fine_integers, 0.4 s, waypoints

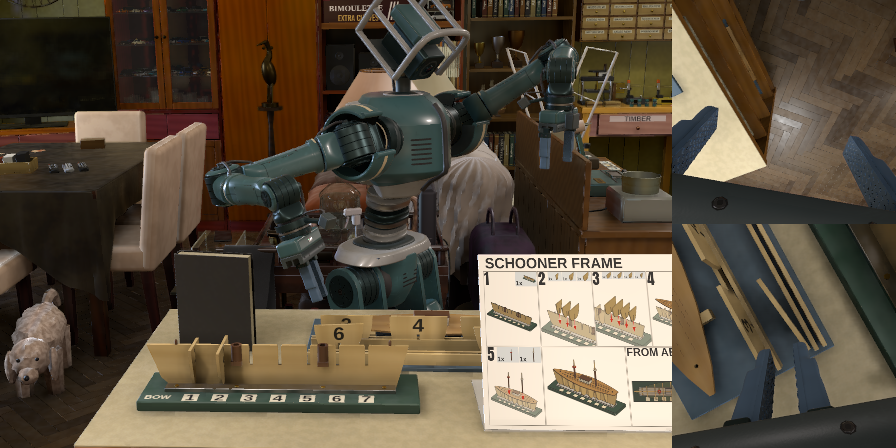R 244 -577 137, 33 12 -94, 34 -94 0, 18. L 405 101 317, 0 0 -100, 0 100 0, 110. Base. Camera 1262 -1717 667, -63 74 -25, 76 65 -2
24386,-57719,13683,-29857,-5173,-5417,1782,40456,10062,31747,-27,31406,-3,11000,0,0,0

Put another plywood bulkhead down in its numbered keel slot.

25061,-53515,12794,-28519,-8709,-5155,1782,40458,10056,31747,-28,31407,-7,11000,7,0,0
